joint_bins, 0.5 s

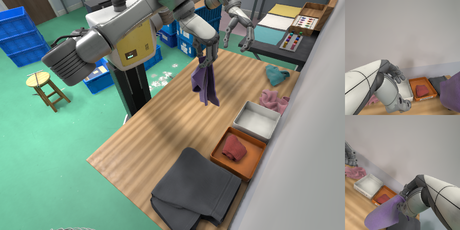R joints 101 45 -58 110 78 -93 73, 614 -3 1248, 0 0 -100, 97 24 0, 0, tips 18 45 133, 25 62 135, 6 60 135, -12 57 131. L joints 81 91 -61 138 70 -59 108, 581 222 1191, 18 -54 -82, -95 -31 0, 55, tips 13 -15 134, 25 -87 135, 7 -87 135, -11 -87 131. Torso joints 694. Base. Camera 955 -396 1601, -51 36 -78, 64 76 -7

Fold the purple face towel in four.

128 128 128 128 128 128 128 0 128 128 128 128 128 128 128 128 128 128 128 128 128 128 128 128 128 128 128 135 128 128 128 128 128 128 128 128 128 128 128 128 128 128 128 128
